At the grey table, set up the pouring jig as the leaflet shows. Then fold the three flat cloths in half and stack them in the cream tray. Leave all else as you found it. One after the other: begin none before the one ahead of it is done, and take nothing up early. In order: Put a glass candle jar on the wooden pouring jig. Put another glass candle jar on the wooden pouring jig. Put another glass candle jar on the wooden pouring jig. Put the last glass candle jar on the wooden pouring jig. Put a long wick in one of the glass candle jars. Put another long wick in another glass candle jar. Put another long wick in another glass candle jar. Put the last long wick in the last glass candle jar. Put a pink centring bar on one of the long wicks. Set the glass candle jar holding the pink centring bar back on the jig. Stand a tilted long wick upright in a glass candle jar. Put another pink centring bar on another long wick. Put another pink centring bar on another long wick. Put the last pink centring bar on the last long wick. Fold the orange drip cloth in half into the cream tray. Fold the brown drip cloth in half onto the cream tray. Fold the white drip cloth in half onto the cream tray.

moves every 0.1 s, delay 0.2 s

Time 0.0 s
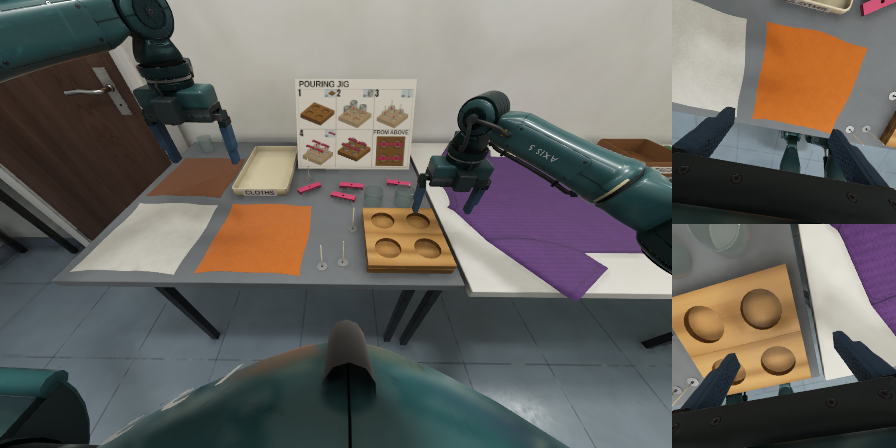C544 R562589352500600500600500497110e609549293 L435558353500600499600500497110e394515292 E502545

hold
E510499
E534496
E567493
E598489
E617487
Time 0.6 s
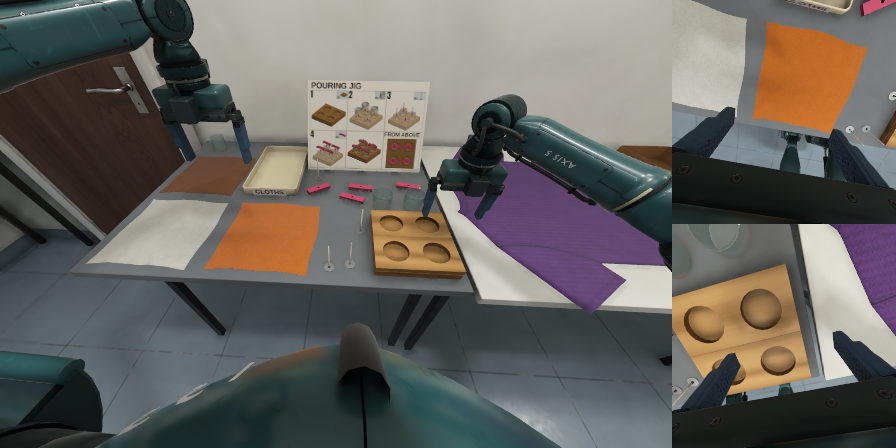C544 R576590343500600500599500485110e615549280 L450559360500600499599500485110e403515304 E509544

E620487
E605489
E574492
hold
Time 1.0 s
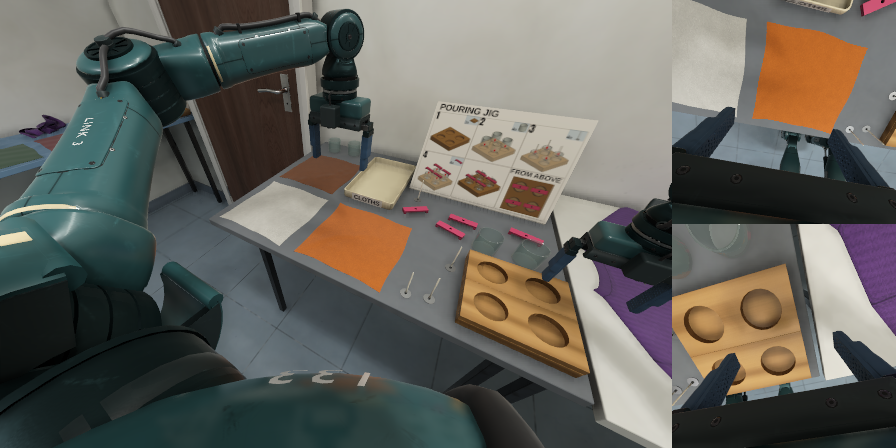C541 R621591294500600500580500439110e625550219 L518560368500600499580500440110e450516342 E538541

hold
hold
hold
hold
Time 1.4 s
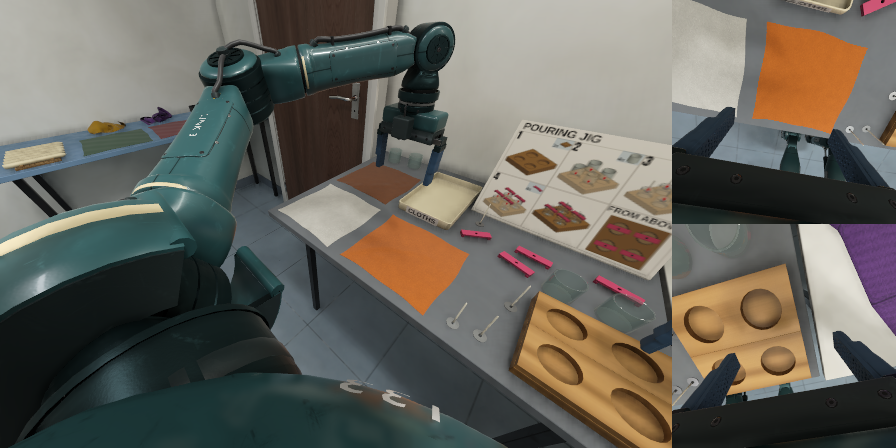C540 R629591276500600500570500429110e622551202 L537560364500600499570500429110e466516348 E546540

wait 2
B500501499
B500504494
B500509488
B501513481
B501517475
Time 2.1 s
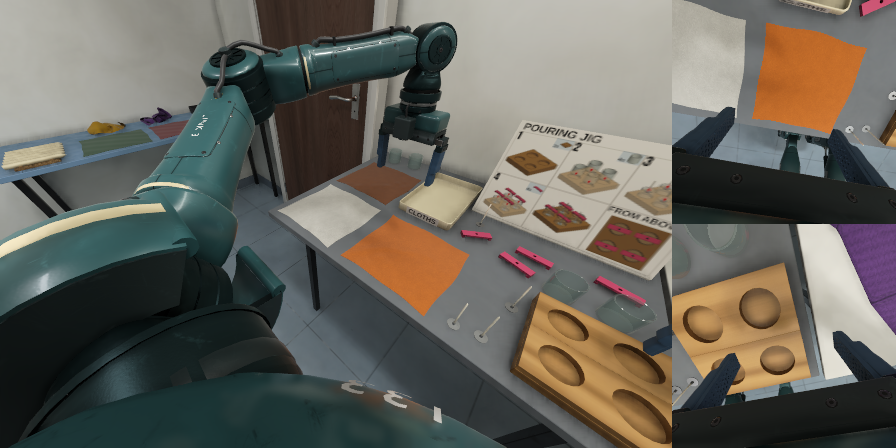C540 R629591276500600500570500429110e622551202 L537560364500600499570500429110e466516348 E546540

B501521469
B501525464
B501529460
B502531456
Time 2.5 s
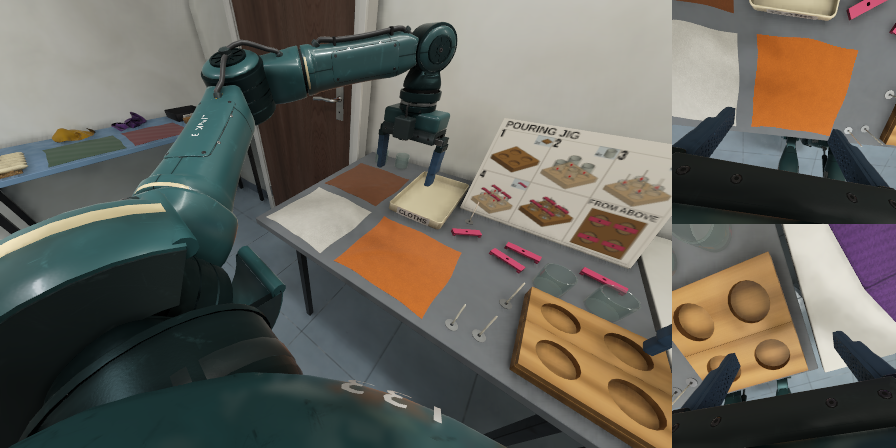C540 R629591276500600500570500429110e622551202 L538560364500600499570500429110e466516348 E546540

B502533452
B502535449
B502537447
B503537447
